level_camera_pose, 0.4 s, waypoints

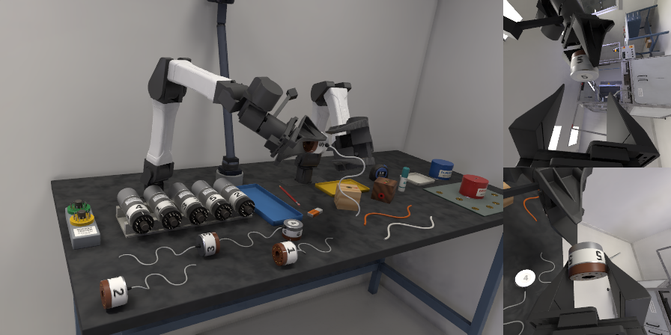R 187 247 943, 89 45 -8, 33 -75 -57, 54. L 234 263 981, -45 -30 -84, 22 87 -43, 75. Camera 541, 3 33 94, 100 -10 0
R547562486589545492533425443054 L558566495455470416522587457075

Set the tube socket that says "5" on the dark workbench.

R547562486589545492533425443044 L555564490448464422515585450075
